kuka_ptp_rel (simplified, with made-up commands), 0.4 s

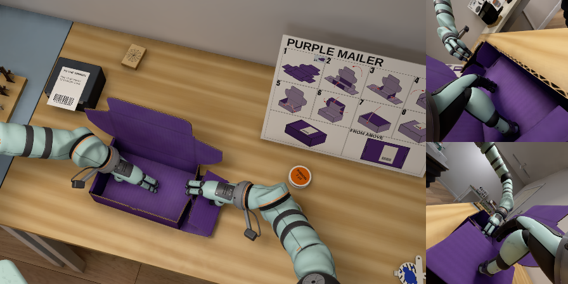R joints 84 61 -105 85 -4 55 45, 500 -128 83, 0 53 -85, 0 85 53, 51, tips 11 -2 104, 18 62 105, 4 62 105. L joints 91 43 -105 89 -62 25 120, 501 39 14, 8 -2 -100, -4 100 -3, 80, tips 15 6 103, 18 -89 104, 5 -84 106. Torso joints 229. Base. Camera 132 -304 1346, 37 14 -92, 32 -95 -1

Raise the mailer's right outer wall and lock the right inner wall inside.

R: PTP_REL {A1 -0.03, A2 -0.20, A3 -0.01, A4 -0.36, A5 -0.05, A6 0.22, A7 0.00}
R: GRIP(29.1)
R: SET_thumb({thumb_x 1.2, thumb_y 14.5, thumb_z -0.9})
L: PTP_REL {A1 -1.04, A2 -0.49, A3 0.04, A4 -0.83, A5 0.11, A6 0.62, A7 -1.10}
L: GRIP(80.6)
L: SET_thumb({thumb_x -1.4, thumb_y 0.1, thumb_z 0.1})
L: SET_middle({middle_x -1.0, middle_y -5.0, middle_z -0.7})
